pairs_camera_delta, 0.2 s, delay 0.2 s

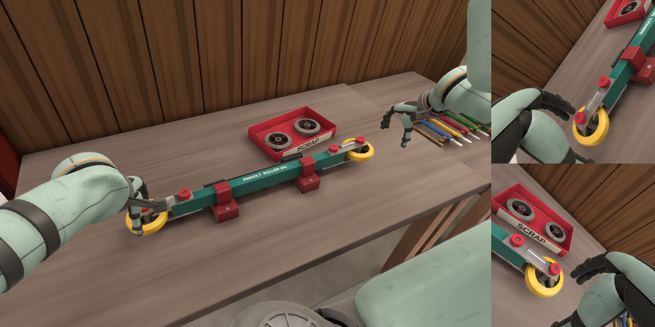R 391 -78 755, -1 74 67, -24 -66 72, 70, tips 12 -2 105, 17 80 106, 4 80 106. L -203 96 558, -1 74 67, 17 66 -73, 70, tips 13 2 104, 17 -81 105, 4 -81 105. Base. Camera 636, 1 -74 -67

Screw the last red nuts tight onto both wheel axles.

done
